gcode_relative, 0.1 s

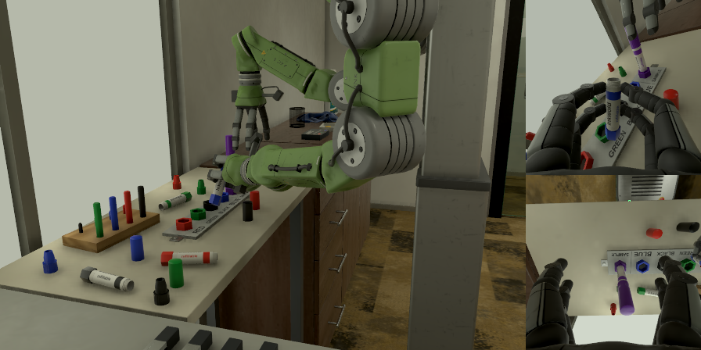R 377 -262 157, 0 0 -100, 0 100 0, 126, tips 18 -74 147, 18 74 147, -18 74 147, -18 -74 147. L 379 -75 108, 72 -64 -26, -68 -56 -47, 17, tips 18 16 146, 18 -16 146, -18 -16 146, -18 16 146. Base. Camera -81 947 398, 32 -91 -25, -94 -33 -2

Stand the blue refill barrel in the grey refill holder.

T2 G91 G1 X3.0 Y-4.2 Z1.4 A-2.7 B-0.4 C-1.1 S1.8
